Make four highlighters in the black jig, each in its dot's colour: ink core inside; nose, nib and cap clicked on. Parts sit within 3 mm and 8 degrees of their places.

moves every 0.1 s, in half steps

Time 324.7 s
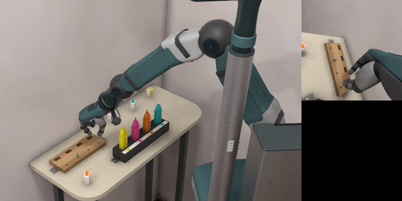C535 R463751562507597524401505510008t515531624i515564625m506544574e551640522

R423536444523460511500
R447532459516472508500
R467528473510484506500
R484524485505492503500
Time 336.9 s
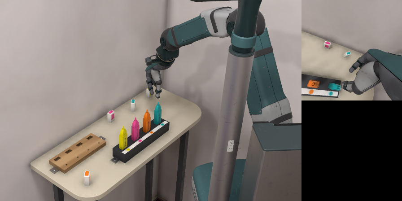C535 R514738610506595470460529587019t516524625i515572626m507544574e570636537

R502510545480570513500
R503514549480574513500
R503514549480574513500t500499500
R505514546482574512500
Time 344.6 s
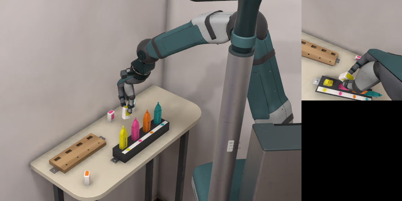C535 R491733576504595470446527580007t515530624i516559625m507544569e568632522

R481482439518444496500
R486492456512462497500
R491502471508476498500
R494508483504488499500
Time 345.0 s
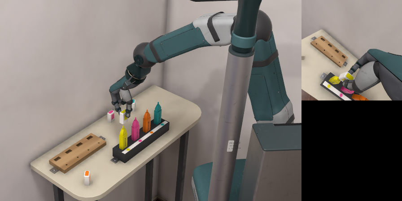C535 R489731567514598484423521561007t515530624i516559625m507544569e570630518

R496512493
R499510496
hold
hold
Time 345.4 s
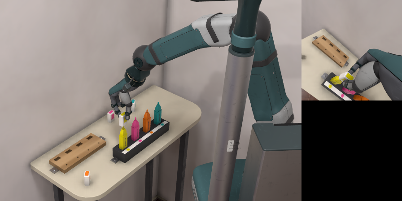C535 R489733566514598484423521560007t515530624i516559625m507544569e569630518

hold
R500504502
R500510502500502500500
R500516500
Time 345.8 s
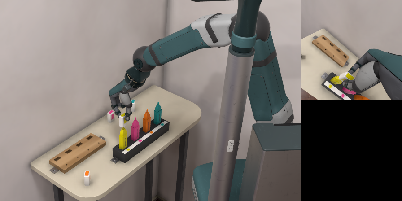C535 R489734566514598483423521561007t515530624i516559625m507544569e569631518

R500520500
R502524500
R502524500
R500522500
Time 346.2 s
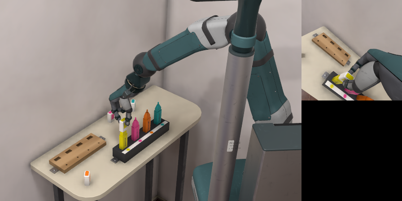C535 R489739566514598483424521561007t515530624i516559625m507544569e567631520

R500522500
R500518500
R500512500
R500506500
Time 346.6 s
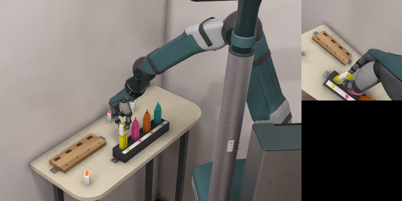C535 R489742566514598483424522561007t515530624i516559625m507544569e565632521

R500504500
hold
hold
hold
Rt502509498i501492498
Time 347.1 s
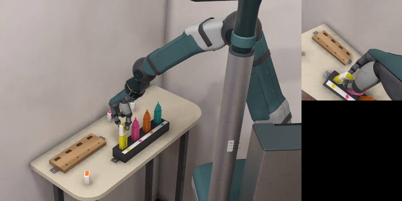C535 R489743566514598483424521561007t515530624i516559625m507544569e565633521

R500500500t502518494i502484494m500500498
R500504500t503525491i504477490m500500497
R500510500m500500497
R502512500i504477490m500500497
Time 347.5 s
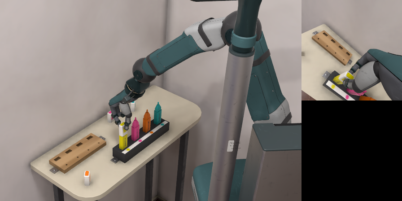C535 R488743566514598483423521561004t516532624i516558625m507544566e564633521

R501514498
R501514498m500501498
R501514498
hold
hold
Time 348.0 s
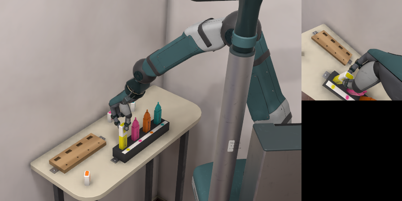C535 R488744566513598484423521561005t516531624i519557625m507545564e564633521

R501508498
R501502498
R501494498
R501484498
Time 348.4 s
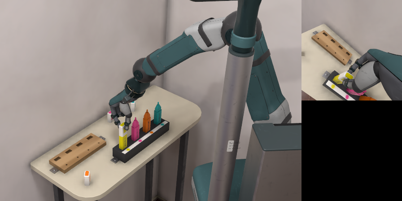C535 R489743566514598483424521561005t516531624i519558625m507545564e564633521

R501480498500500500500
R500482498
Rt503525491m500500499
R500496498
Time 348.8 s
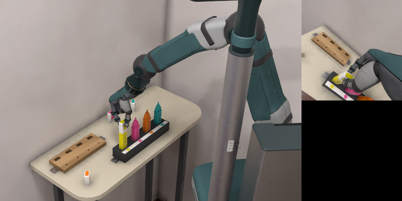C535 R488740566513598483424521561005t517532624i519558625m507545563e566632520

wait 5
R499500496
hold
hold
hold
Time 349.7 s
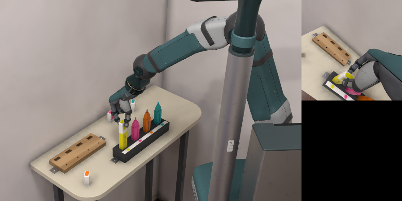C535 R488740566513598483424521561005t517532624i519558625m507545563e566632520

R500508498t503521492i500480491
R500516498t503518494i500483493
R500518498t503517494i502485494
R500514500t502512496i502490496
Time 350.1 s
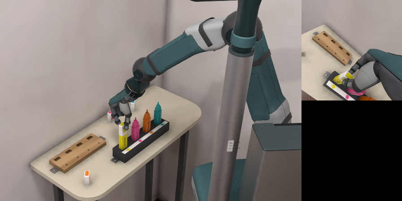C535 R488743566514598483423521561005t517531624i516558625m507545563e565632521

Rt500504499i500496499
R502502500t500499500i500501500
Rt500497500i499503500
Rt500496500i499505500
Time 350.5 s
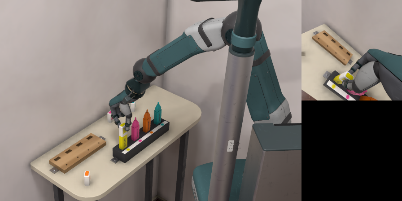C535 R489743566514598483423521561009t516529624i516561625m507545563e564633521

Rt499494500i499509500m500499505
Rt499496500m500499504
Rt499498500m500499508
hold
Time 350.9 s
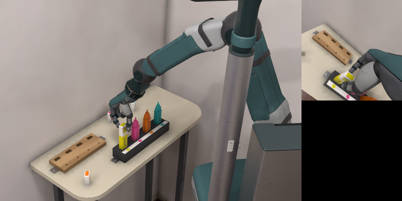C535 R489743566514598483424521561017t516524624i515569625m507543569e564633521

Rm500501504
R500498500m500500502
R500488500m499500502
R497476497500498500500m499500502
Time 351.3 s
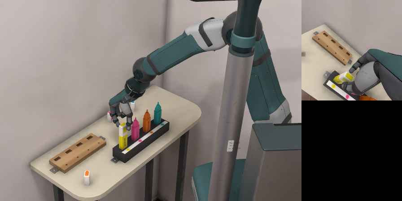C535 R489743566514598483424521561017t515524624i515569625m507543572e565632521

R485466479504488499500m500500502
R471468455506474501500
R452496427510460500500
R437530406514448499500
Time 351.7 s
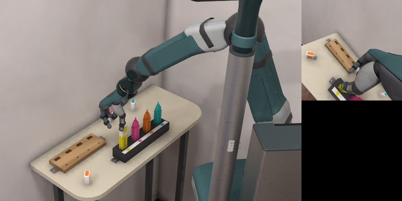C535 R483738557516598491414519547017t515524624i515570625m507543574e565631517

R428552396516442500500
R430556393517442502500
R440550401515450503500
R449544415511458504500
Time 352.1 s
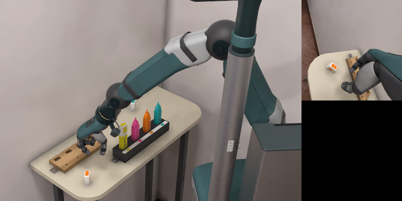C535 R467750536516598511401515507017t515524624i515570625m507543574e554636514

R463538439509472502500
R479534462505482503500
R489526480502492501500
R496520491
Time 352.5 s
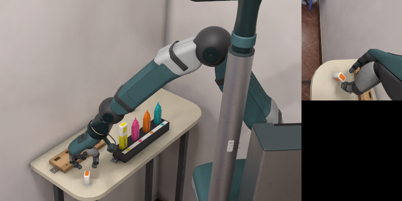C535 R463756529514598516401515496017t515524624i515570625m507543574e547640512

R499510496
hold
hold
hold
hold
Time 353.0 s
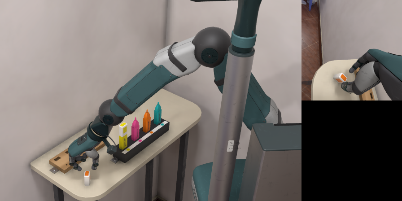C535 R463757529514598516401514496017t515524624i515570625m507543574e546640512

R500500500
hold
hold
R500500502
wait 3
R500508500
R500516500500498500500
R500526500
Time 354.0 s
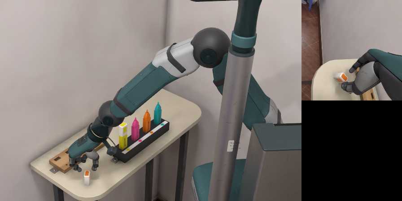C535 R463759529514598517401514496017t515524624i515570625m507543574e545641512

R502532500t499503500i500497500
R502528500t500504500i501497500m500500499
R500520500t500502500i500497500m500501500
R500510500t500503500i500497500
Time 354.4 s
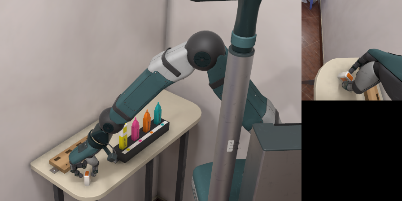C535 R463765529514598517401515496013t515527624i515567625m507543573e542644513

Rt500499500i500501500
Rt500499500i500500501
Rt500504500i500496500
hold
Rt500505500i500494500
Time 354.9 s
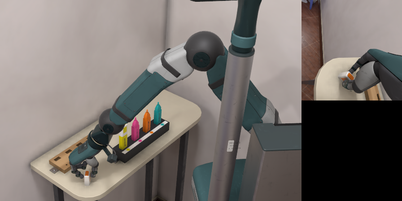C535 R463765529514598517401514496010t515529624i515565626m507544574e542644513

Rt500504500i501495500
Rt500504500i500497500
Rt500503499i500496499
R500498500500500500500m500500497
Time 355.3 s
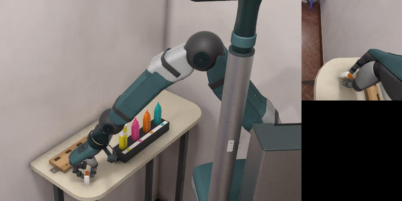C535 R463765529514598517401514496006t515532625i515561626m507544574e542644513

R500492500t500505498i501494498
R500484500t500506499m500500497
R500478502m500500497
R500478502
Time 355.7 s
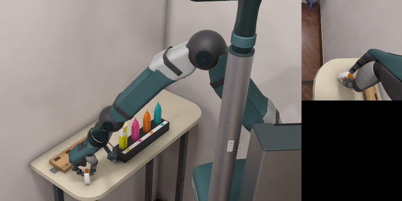C535 R463762529514598517401514496005t515532625i515560625m507544570e544642512

R500482500
R500488500
hold
hold
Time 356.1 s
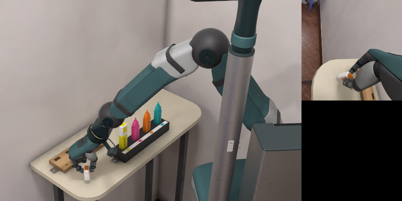C535 R463759529514598517401514496005t515532625i515561626m507544569e545641512

hold
R502494500
R502482500
R503456503
R509430512500504500500
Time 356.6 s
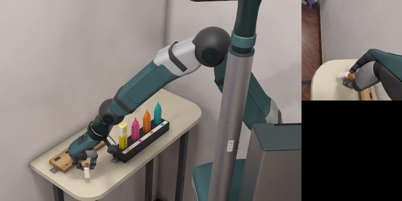C535 R463755530514598517401514496005t515532625i515561626m507544569e548639511

R527406537498512500500
R546394563498518500500
R561402584498524500500
R570424598498530500500
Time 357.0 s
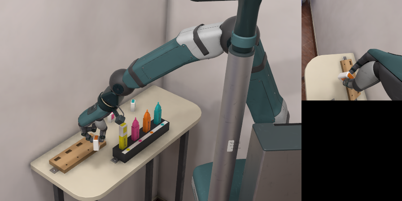C535 R472734541514598514401513508005t515532625i515561626m507544569e564631511

R575456608498532500500
R577480609498534500500
R579496611498534500500
R579502611498534500500
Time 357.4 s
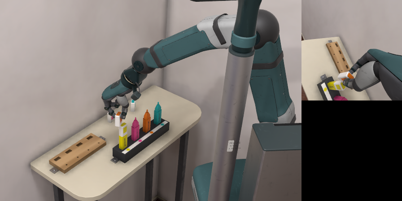C535 R485728559516598509405512529005t515532625i515561626m507544569e573628513

R577504609498534500500
R574506606499532502500
R567506591500528502500
R557506575500522500500
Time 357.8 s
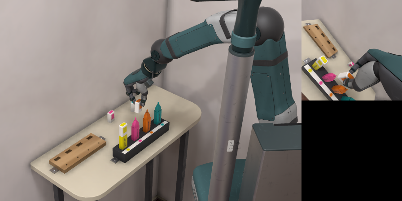C535 R502729582516599503416512553005t515532625i515561626m507544569e577628517

R541508554500516500500t502505499m500500499
R525512535500510500500
R515514519
R506514509
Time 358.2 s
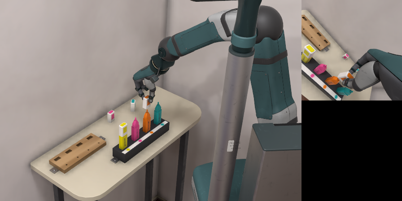C535 R507730589516599501420512559005t516532625i516561625m507544568e576629520

R503510503
R502504501
hold
hold
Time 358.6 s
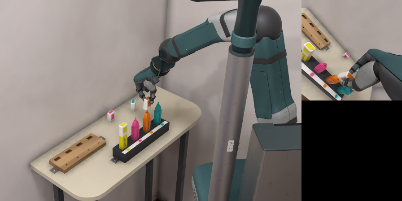C535 R508732590516599502420512559005t516532625i516561625m507544568e576629521

R500504500501496498500
R500510500501494496500
R500516500499496496500
R500520500t500506498i501495499
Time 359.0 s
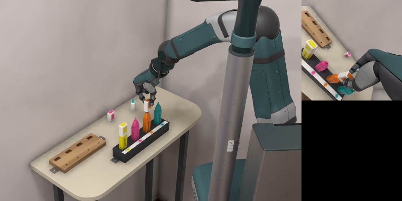C535 R508735590518598502419514557005t516532625i516561625m507544568e575629522

R500524500
R500526500
R500524498
R500520498
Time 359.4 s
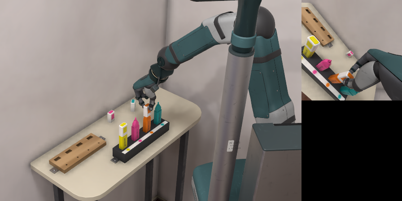C535 R508740589518598502419514557005t516533624i516561626m507544568e573631524

R500516498
R500512500
R500508500
R500504500
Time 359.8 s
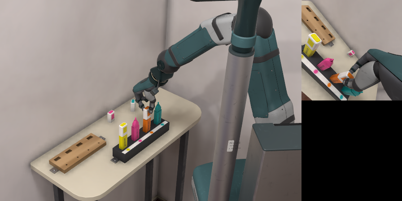C535 R508742589518598502419514557005t516533624i516561626m507544568e572631525

hold
hold
Rt500510497i501488496
R500502500t501519494i503480493
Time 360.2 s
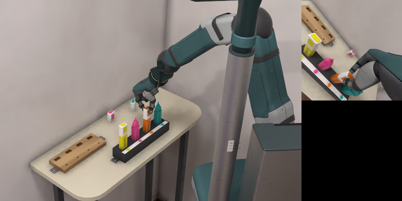C535 R508742589518598502419514557004t516533624i515560626m507544568e572631525

R500506500t502526490i505473489m500500498
R500508500m500500497
R502512500
R502516500m500500497
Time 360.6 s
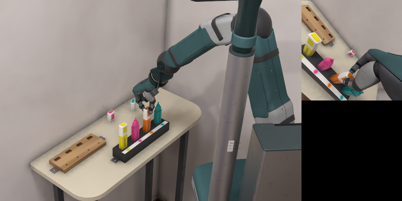C535 R508743590518598502419513557003t516533624i516559626m507544565e571632525

R502516500
hold
R501516498
R501514498
R503510497
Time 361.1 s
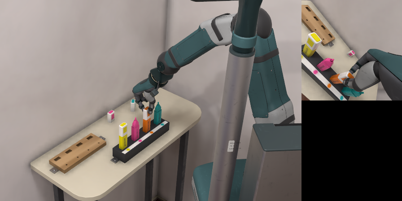C535 R507743590517598503419513557003t516533624i516559626m507544564e571632526

R504504499
R502494500
R500486500
R500482500
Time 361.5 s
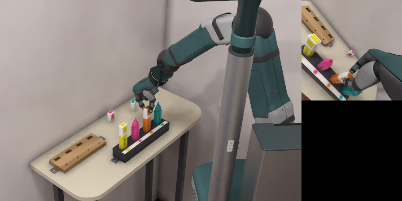C535 R508741590518598502419513557004t516533624i516559626m507544564e572631525

R502482500
hold
hold
hold
R500508498t502523491i504478491m500501499
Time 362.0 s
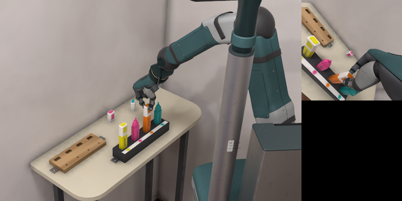C535 R508739590518598502419513557004t516533624i516559626m507544564e573631524

R500516498t502521492i504481492
R500518500t501519493i503482493
R502514500t501514496i502487496
Rt500505499i500495499
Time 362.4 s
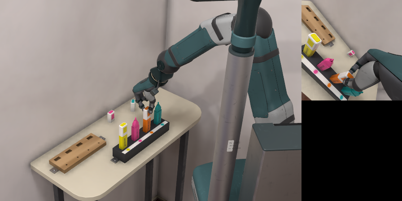C535 R508743589518598502419514557004t516533624i516560626m507545563e571631525

R500502500t500499500i500501500
Rt500497500i499502500
Rt500495500i499504500
Rt499491499i499509499m500501503
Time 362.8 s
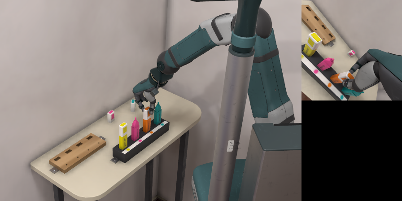C535 R508743589518598502419514557008t516530625i515562626m507545563e571632525

Rt499494499m500498507
Rt499497500i500504500m499498508
Rm499499505
Ri500499500m499501503
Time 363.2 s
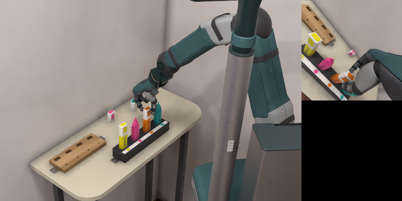C535 R508743589518598502419514557018t515524624i515570626m506543570e571632525

R500498500m500500502
R500490500m500500502
R500478500t500496500i500505500m500500502
R497460505495510503500m500500502
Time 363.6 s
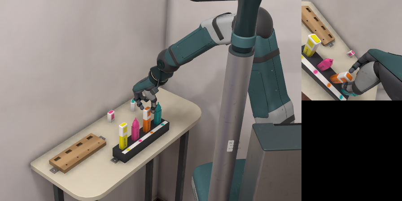C535 R508741589518598502419514557018t515524625i515570625m506544573e572631524

R492450510487526507500t500496500
R486466518478544509500i500501500m500500501
R481490523472558513500
R477508526471566515500
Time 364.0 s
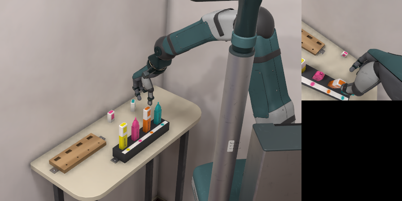C535 R504734592509598483438518576024t515520625i515574626m506544574e572631526

R477514526471570515500
R479516525470572513500
R481518523472570513500
R481518523474570512500
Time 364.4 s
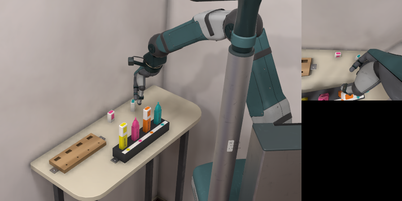C535 R498737597484592464481533592024t515520625i515574626m506544574e567635532

R480518521474570510500
R480518521476570510500
R480518519477570507500
R479516517477570507500
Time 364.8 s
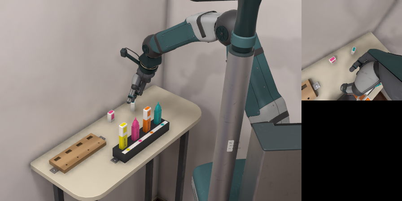C535 R494740600461584462520548586024t515520625i515574626m506544574e562640537

R477518516479570505500
R477518516481570505500
R475516516482570502500
R475514514482570502500
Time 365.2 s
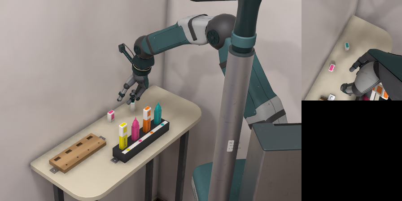C535 R488744604441577476556561556024t515520625i515574626m506544574e557645541

R475516514484568500500
R474516512485568497500
R472516513485568497500
R472514513487568497500
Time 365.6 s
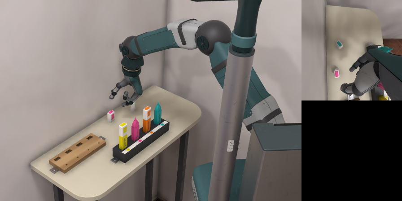C535 R481747609435576502576565508024t515520625i515574626m506544574e550652545

R472512513489564496500
R476510510491556496500
R479512507493546496500
R485514506495530497500
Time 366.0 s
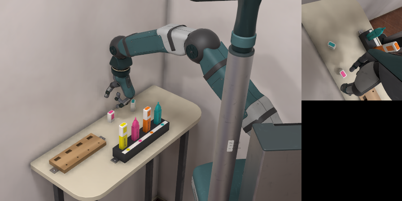C535 R477750612442579521574562475024t515520625i515574626m506544574e544659548

R491518504498518499500
R497518503
R500516502500502500500
hold
